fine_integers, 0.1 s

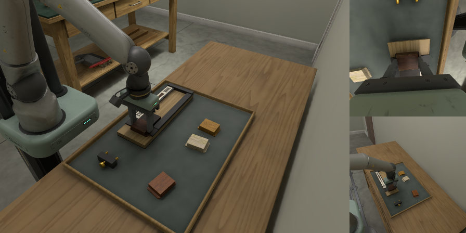R 438 105 48, 0 0 -100, -100 0 0, 55. Camera 815 -337 578, -38 66 -65, 85 52 3
43788,10537,4758,-22189,22236,54,5504

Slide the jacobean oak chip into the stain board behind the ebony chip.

43699,13424,4658,-22169,22230,56,4499
